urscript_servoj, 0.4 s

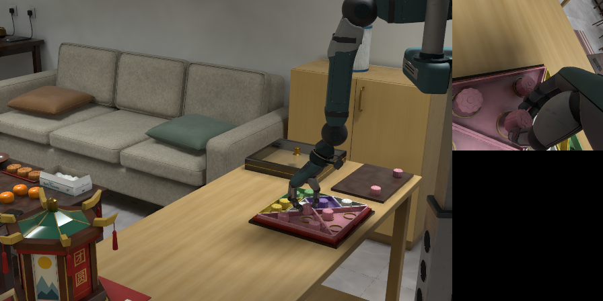R joints -88 83 96 -24 -4, 62 453 62, 4 -21 -98, -3 98 -21, 25, tips 16 26 125, 21 67 126, 4 67 126. Torso joints 917. Base. Camera -1663 601 834, 94 5 -33, 6 -100 1
servoj([-1.5385, 1.4513, 1.6691, -0.4137, -0.0715])
rq_move(188)
set_thumb([0.016, 0.026, 0.125])
set_index([0.021, 0.067, 0.126])
set_middle([0.004, 0.067, 0.126])
set_torso([0.917])
set_base([0.000, 0.000, 0.0000])

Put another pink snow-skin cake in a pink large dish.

servoj([-1.5323, 1.5150, 1.5931, -0.4028, -0.0770])
rq_move(191)
set_thumb([0.016, 0.028, 0.125])
set_index([0.021, 0.066, 0.126])
set_base([0.000, 0.000, 0.0004])
